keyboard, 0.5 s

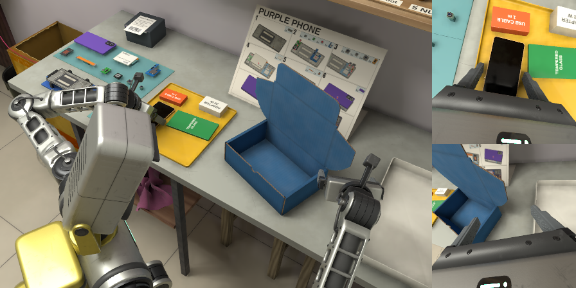R 319 806 636, 17 56 81, 98 0 -20, 110. L -203 951 1004, 33 82 47, 82 0 -57, 83. Base. Camera 973, 1 73 68, 100 -1 0

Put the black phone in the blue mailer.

L> f2 x9
